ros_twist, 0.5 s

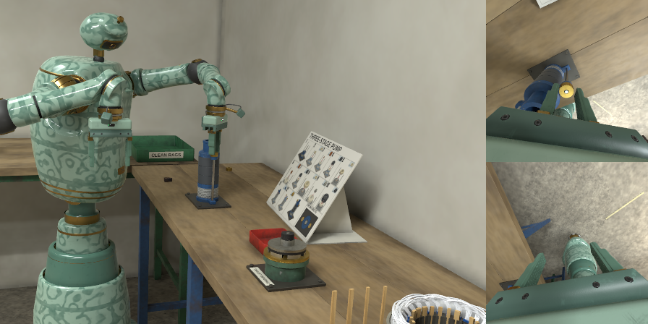R 293 -431 1067, 0 -1 -100, -86 -50 0, 86. L 495 -30 1047, 0 0 -100, -14 -99 0, 31. Base. Camera 926 -1899 1412, -17 96 -20, 98 18 5

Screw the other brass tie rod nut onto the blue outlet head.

right_twist: {linear: {x: 0.000, y: 0.000, z: 0.000}, angular: {x: 0.00, y: 0.00, z: 0.00}}
right_gripper: {position: 0.086}
left_twist: {linear: {x: 0.001, y: 0.010, z: 0.090}, angular: {x: 0.01, y: -0.01, z: 0.25}}
left_gripper: {position: 0.048}
cmd_vel: {linear: {x: 0.000, y: 0.000}, angular: {z: 0.000}}
